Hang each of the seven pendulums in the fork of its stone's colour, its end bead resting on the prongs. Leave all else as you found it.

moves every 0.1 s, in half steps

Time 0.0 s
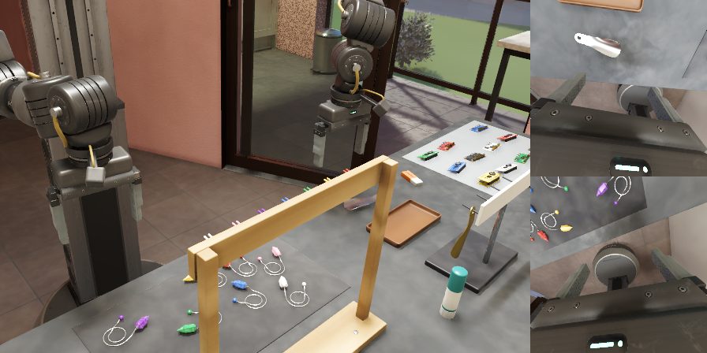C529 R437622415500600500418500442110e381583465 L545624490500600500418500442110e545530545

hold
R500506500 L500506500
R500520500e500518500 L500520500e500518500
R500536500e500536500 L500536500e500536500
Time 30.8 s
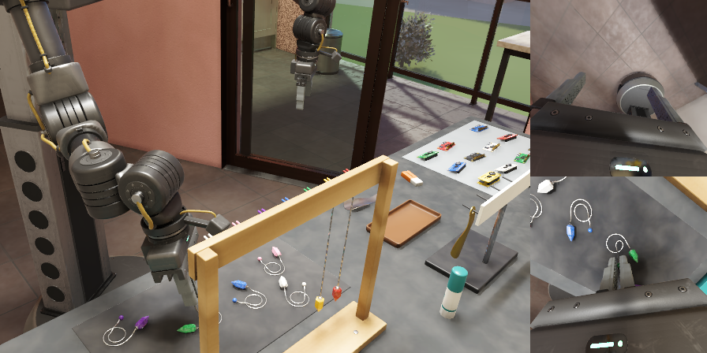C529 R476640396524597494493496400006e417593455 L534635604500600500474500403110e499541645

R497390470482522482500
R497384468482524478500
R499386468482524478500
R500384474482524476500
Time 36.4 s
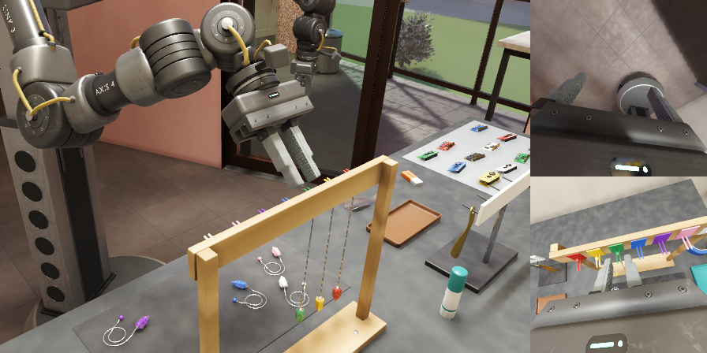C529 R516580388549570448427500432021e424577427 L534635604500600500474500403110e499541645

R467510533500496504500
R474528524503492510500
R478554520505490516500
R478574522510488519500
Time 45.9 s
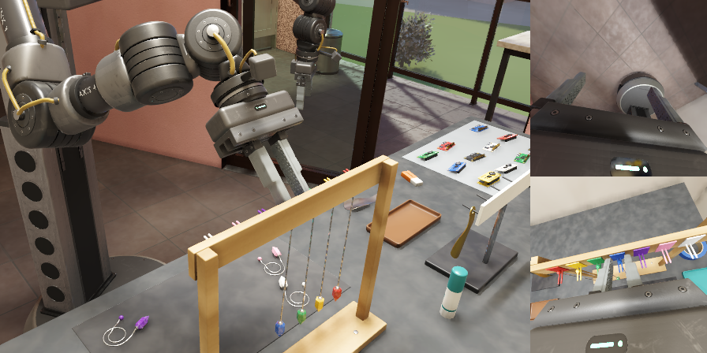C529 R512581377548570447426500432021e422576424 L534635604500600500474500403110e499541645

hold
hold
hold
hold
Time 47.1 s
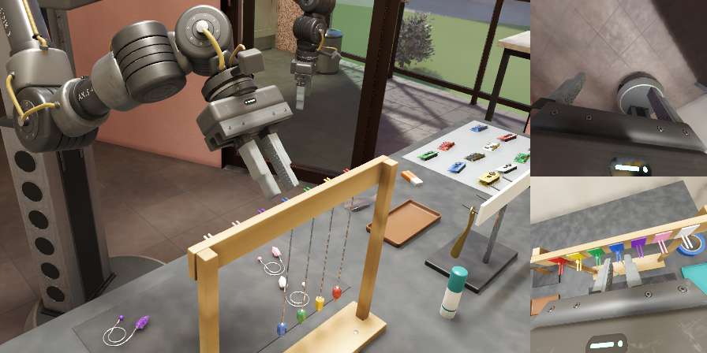C529 R508580381549570447426500432021e421579428 L534635604500600500474500403110e499541645

R459512530508510497500
R457528518514516497500
R447550513518522500500
R435568512522526502500
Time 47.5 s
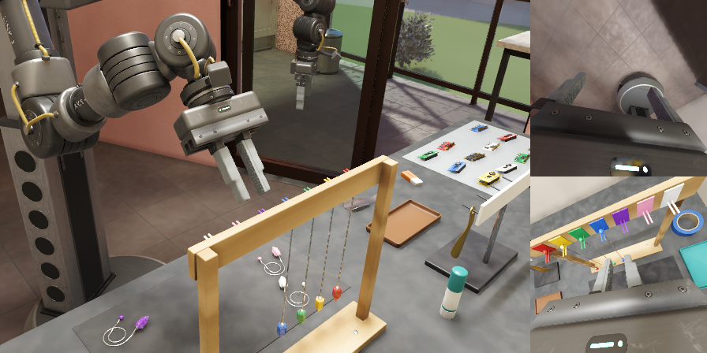C529 R499587385543574449419507442021e418586437 L534635604500600500474500403110e499541645

R423580511526528504500
R417588514527530506500e471534555
R415590516527530508500e466530549
R415590514525530508500e460526544
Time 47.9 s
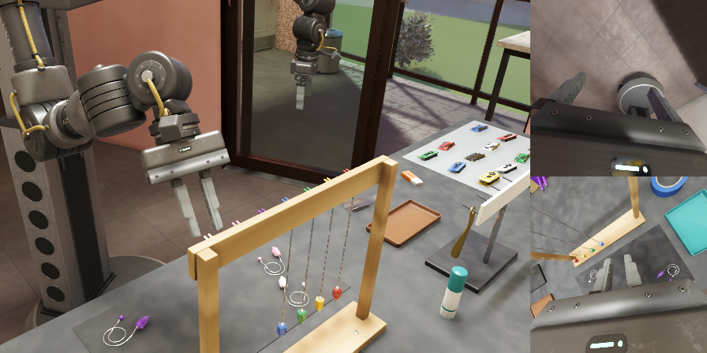C529 R482604388531585457409513461021e412593447 L534635604500600500474500403110e499541645

R415590514525532508500e457522538
R413592514525532510500
R413590516523532512500
R413592516521532512500
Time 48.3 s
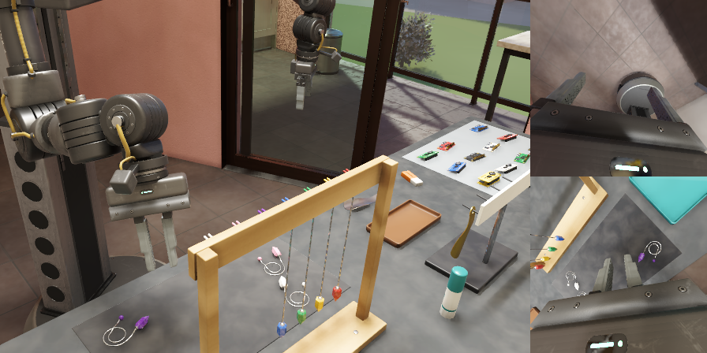C529 R465623391516593466402512485021e403597455 L534635604500600500474500403110e499541645

R417590516521532512500
R421588513521532512500
R435578512517530512500
R449566509513528513500
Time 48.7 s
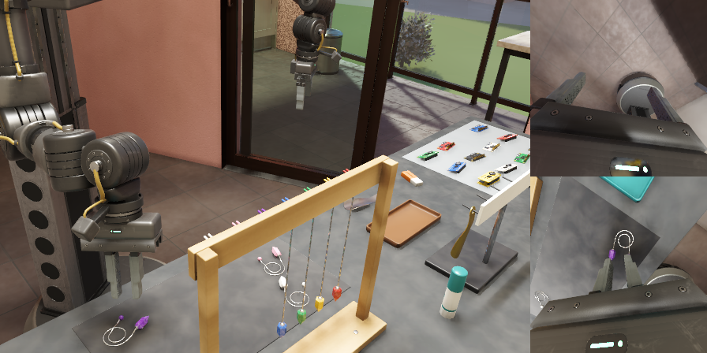C529 R450640393502597476400504507021e395598457 L534635604500600500474500403110e499541645

R470544505509520509500
R486528503507512505500
R496514502
R500506500502502500500
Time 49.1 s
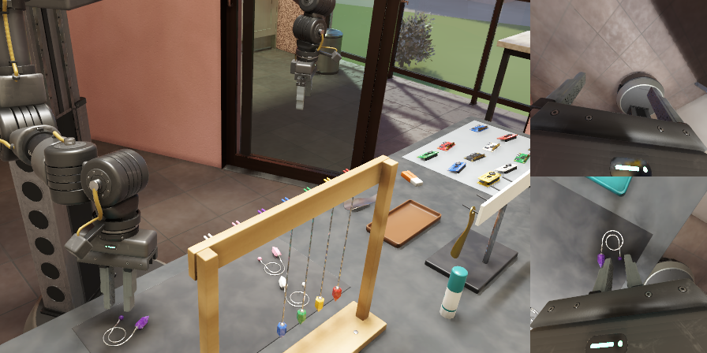C529 R447645394497598480401500515021e393598456 L534635604500600500474500403110e499541645

hold
hold
hold
R500508498
R500518496
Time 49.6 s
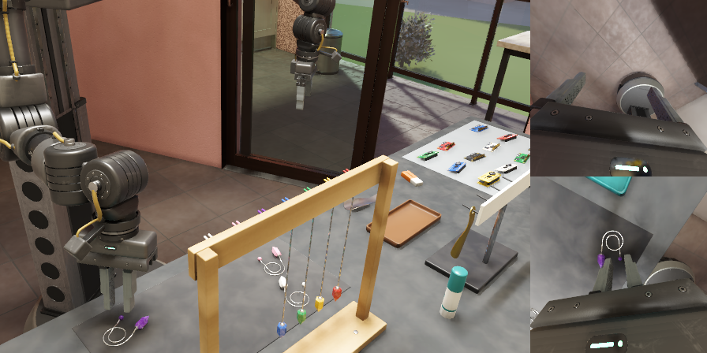C529 R448645394497598481401500515021e393598455 L534635604500600500474500403110e499541645

R500526496
R500528496
R500524498
R500518500
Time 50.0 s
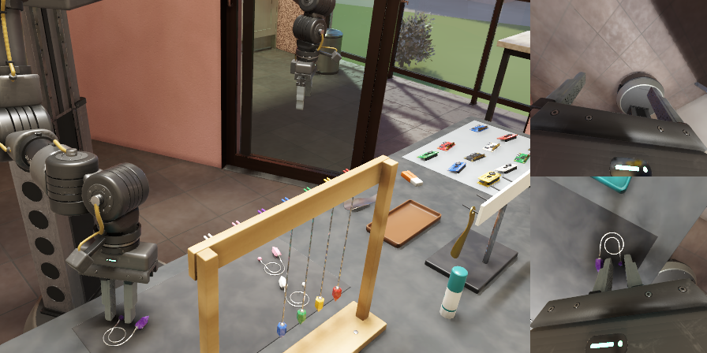C529 R448651393497598481401500515021e391598453 L534635604500600500474500403110e499541645

R500510500498500500500
hold
hold
R498500500500500500479
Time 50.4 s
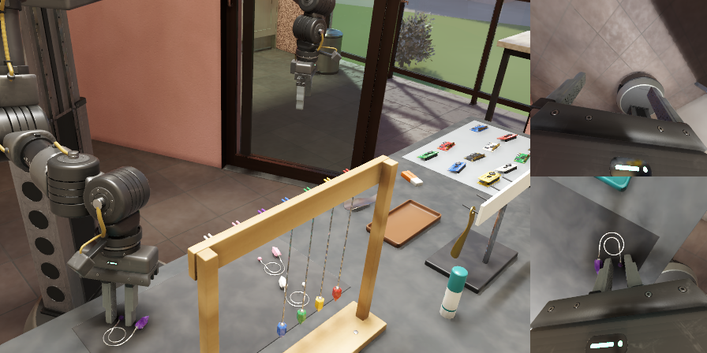C529 R448652393497598480401500515021e390597453 L534635604500600500474500403110e499541645

hold
hold
hold
hold
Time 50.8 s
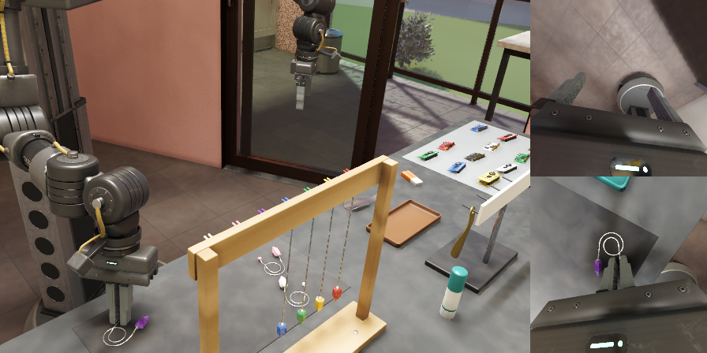C529 R447652393497598480401500515006e390597453 L534635604500600500474500403110e499541645

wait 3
R502490500
R502476500
R508452497496494496500
R514430497491490493500
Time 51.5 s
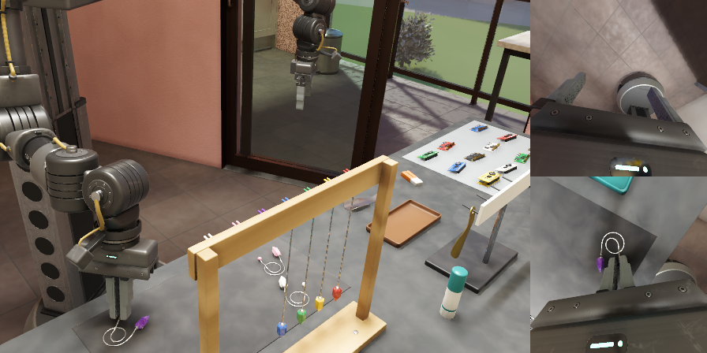C529 R448647393498598479401501514006e391598454 L534635604500600500474500403110e499541645

R522410496485484487500
R528398495481480486500e523506528
R532390493476476484500e531504527
R532388493476476484500e537502527
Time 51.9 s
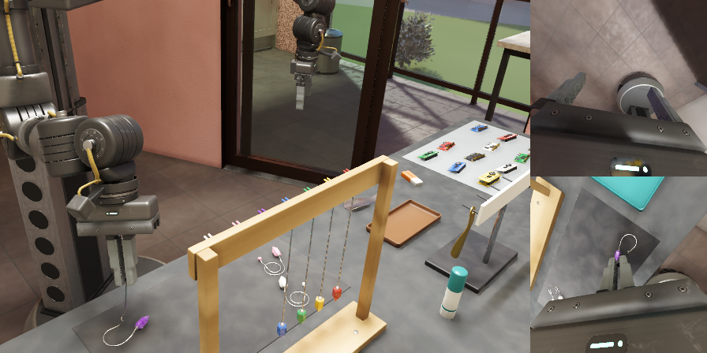C529 R453628392511594468401512500006e395599459 L534635604500600500474500403110e499541645

R528388493474476484500e537500529
R522388494475476486500
R512388497473476486500
R508388499471478487500
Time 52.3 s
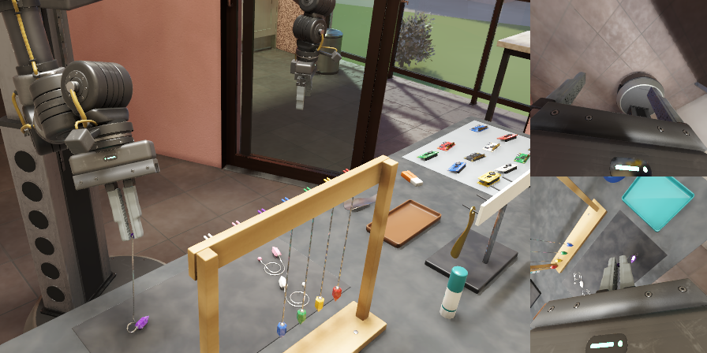C529 R457605391527585455404520481006e405599467 L534635604500600500474500403110e499541645

R512390497471478489500
R519396492471478491500
R535414487475478494500
R550436479478480498500
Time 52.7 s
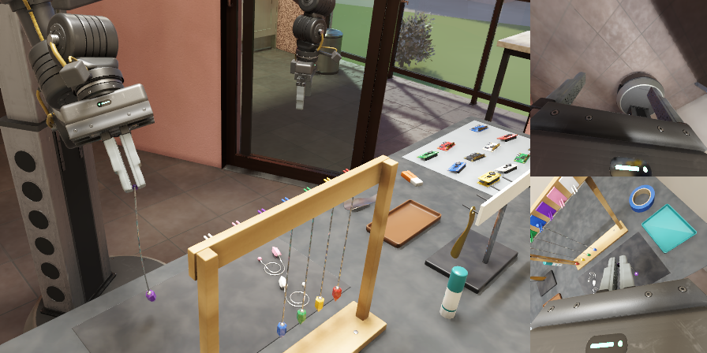C529 R461585390540574445410521462006e415596470 L534635604500600500474500403110e499541645

R568462472484480503500
R581482467489480507500
R593494463491478509500
R599498463491478509500
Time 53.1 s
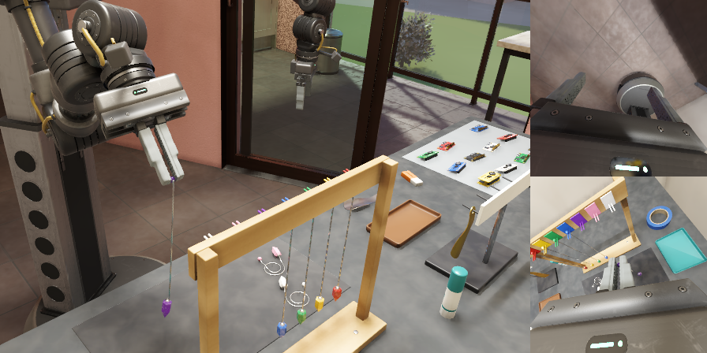C529 R477580384544570444415513449006e417593455 L534635604500600500474500403110e499541645

R597500465491478509500
R590500470491480509500
R574500475493480509500
R558500479493482507500
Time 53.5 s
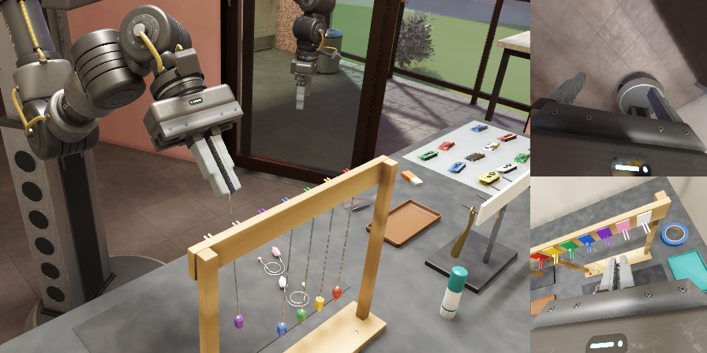C529 R494580377547570446422503437006e418587438 L534635604500600500474500403110e499541645

R539500486494488505500
R524500494496494502500
R512500497500496500500
hold
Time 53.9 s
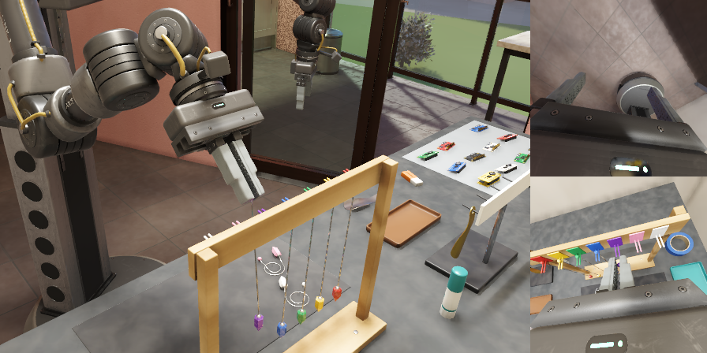C529 R500580375548570447426500432006e419584434 L534635604500600500474500403110e499541645

hold
hold
hold
hold
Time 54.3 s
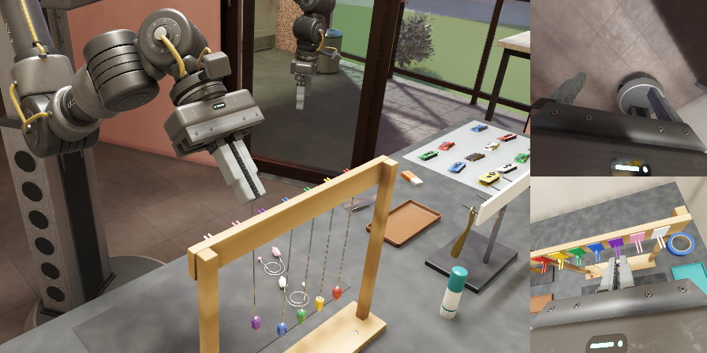C529 R500580375549570448427500432006e419584434 L534635604500600500474500403110e499541645

hold
R504498498
R507498493
R511498489
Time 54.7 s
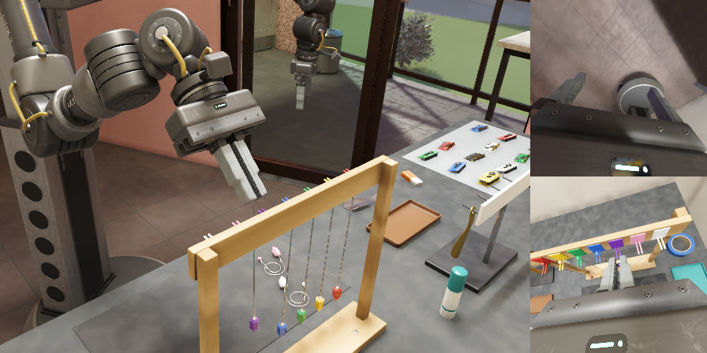C529 R501580375549570447427500432006e420583433 L534635604500600500474500403110e499541645

R513498485
R514498483
R512500483
R511502487
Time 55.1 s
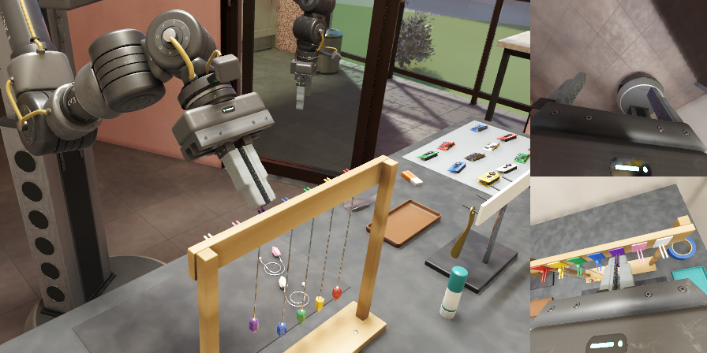C529 R503580371549570447427500432006e420581430 L534635604500600500474500403110e499541645

R511502491
R507502493
hold
R500502500
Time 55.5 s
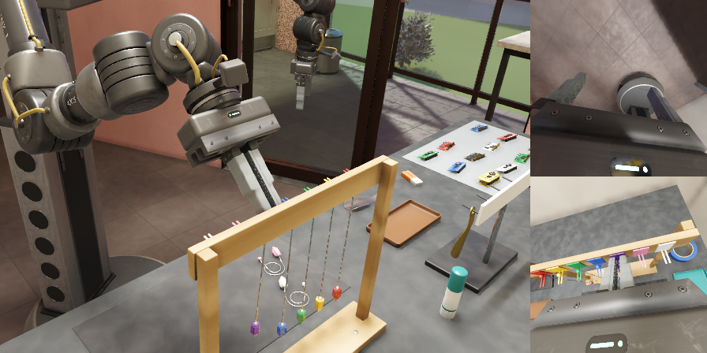C529 R505580370549570447427500432006e420580428 L534635604500600500474500403110e499541645

hold
hold
hold
hold
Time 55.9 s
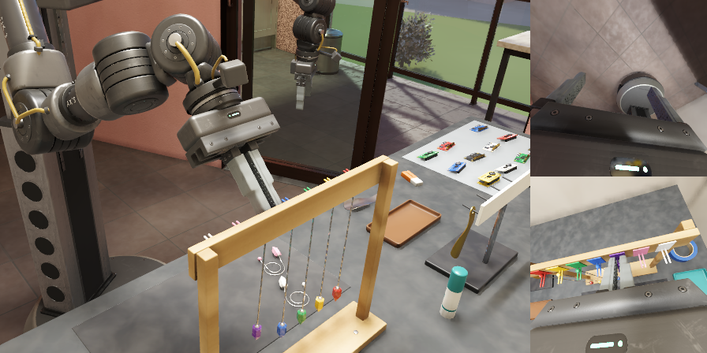C529 R505580370549570447427500432006e420580428 L534635604500600500474500403110e499541645

R500500500500500500515
hold
hold
hold
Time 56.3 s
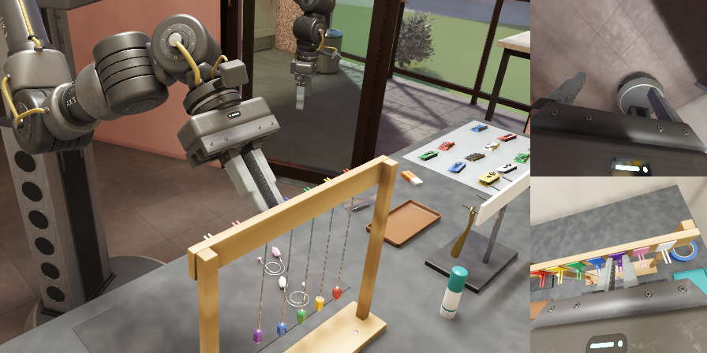C529 R505581370549570447427500432021e420580428 L534635604500600500474500403110e499541645

hold
hold
hold
hold
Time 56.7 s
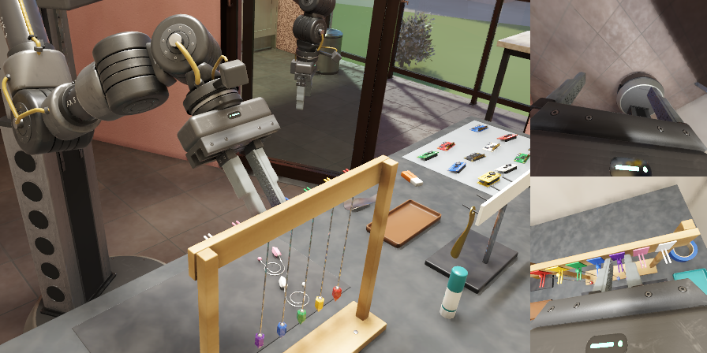C529 R505581370549570447427500432021e420580428 L534635604500600500474500403110e499541645

hold
hold
R493498509
R482496520
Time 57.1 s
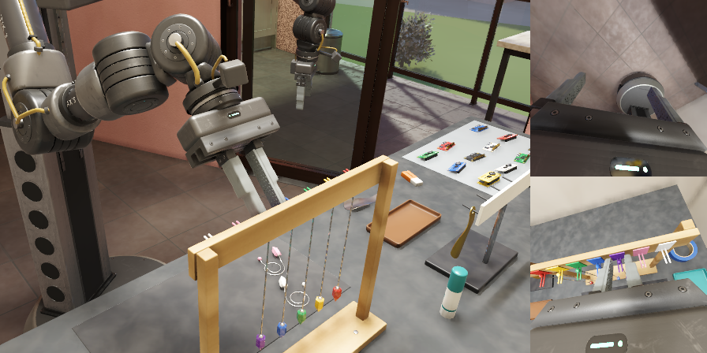C529 R505580370549570447427500432021e420580428 L534635604500600500474500403110e499541645

R471496533
R466498541
R474512545504504502500
R488528543509506505500
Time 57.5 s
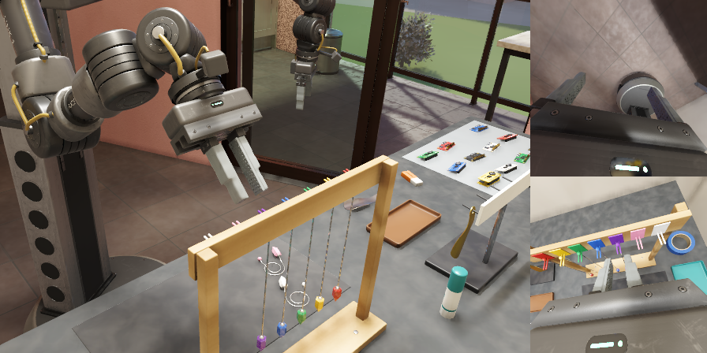C529 R499581378549570448426501432021e419585436 L534635604500600500474500403110e499541645

R501550550513506507500
R505568560515506509500
R509582574519508512500
R509588579519508514500
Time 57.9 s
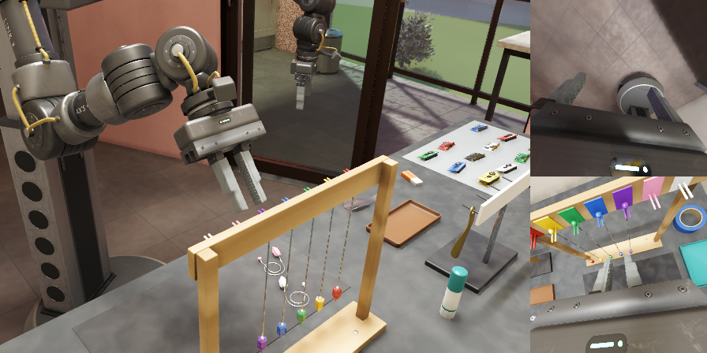C529 R500593389541578453423503436021e417588440 L534635603500600500474500403110e499541645

R510590583519508514500
R508592586519508514500
R510592585521508514500
R510590583521510514500
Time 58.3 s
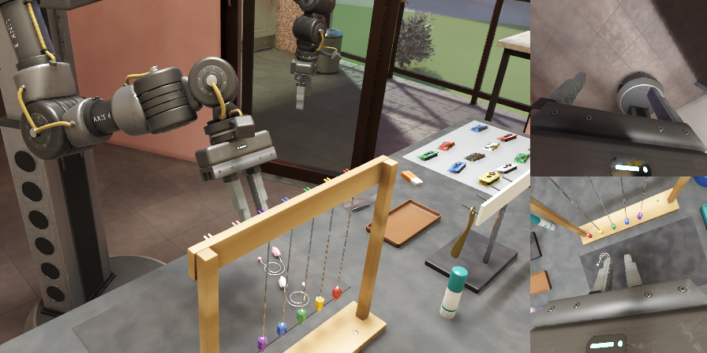C529 R501611406531587462419503441021e416590445 L534635604500600500474500403110e499541645

R510590583519510514500
R510590585519508514500
R509590581519508514500
R509588576519508514500
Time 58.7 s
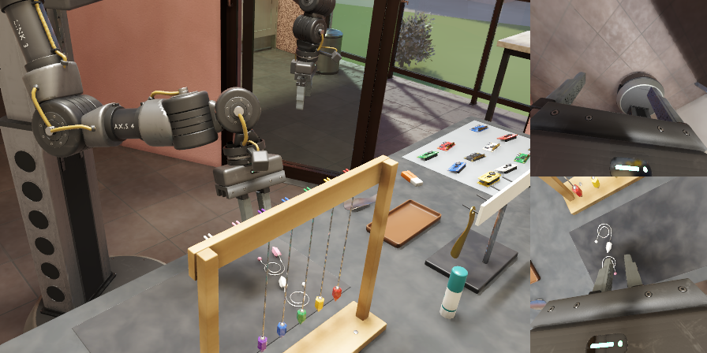C529 R503630423519594473415502447021e418591450 L534635604500600500474500403110e499541645

R506578564517508512500
R504564548513508511500e526494516
R503546528509506507500
R501528514507502505500
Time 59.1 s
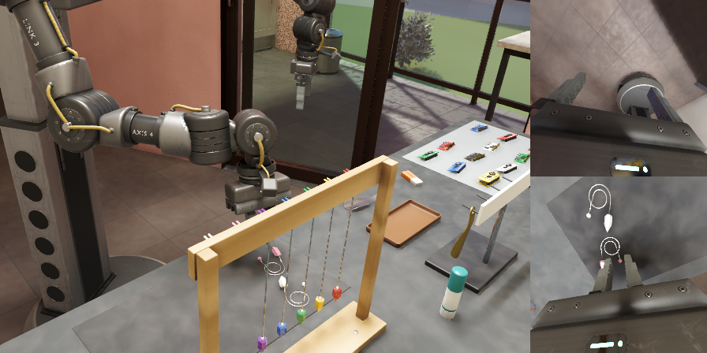C529 R504643433510598480412500452021e423590454 L534635604500600500474500403110e499541645

R501512506
R500504502
hold
hold
hold
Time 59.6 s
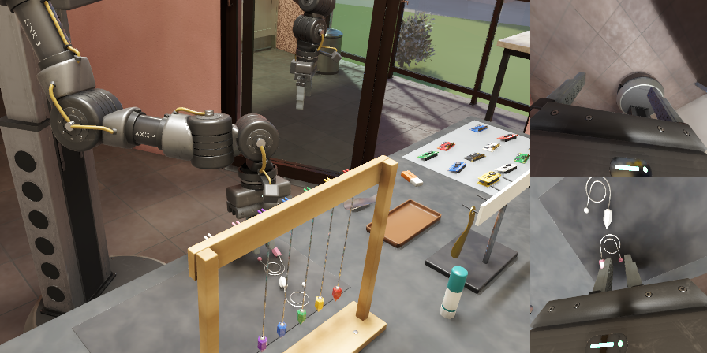C529 R504645434509598482412500452021e424590454 L534635604500600500474500403110e499541645

R498510498
R498520498
R498528498
R500528498
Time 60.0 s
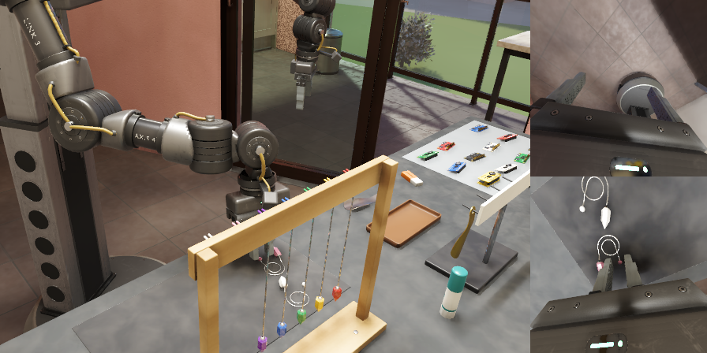C529 R504649433509598482412499452021e424590453 L534635604500600500474500403110e499541645

R498524498
R498516498
R498508500
R500502500
hold
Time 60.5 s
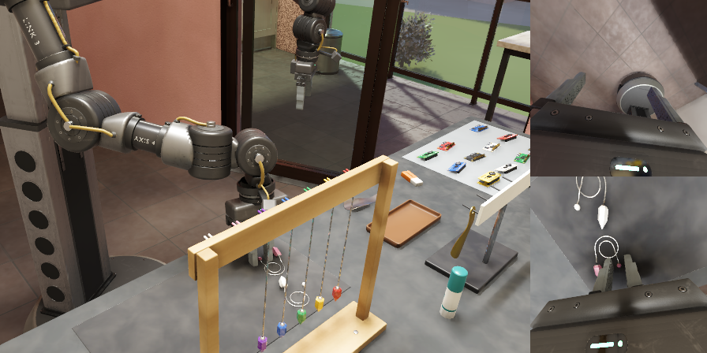C529 R504652433509598482412500452021e423590452 L534635604500600500474500403110e499541645

R500502500500500500479
hold
hold
hold
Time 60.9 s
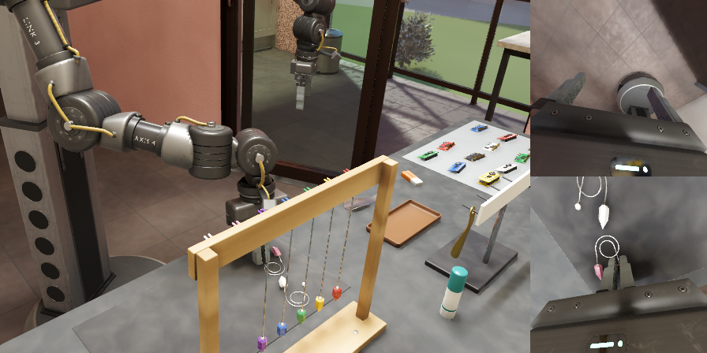C529 R504652433509598482412500452006e423590452 L534635604500600500474500403110e499541645

hold
hold
R500490500
R502474500500500498500
R506448503495500494500
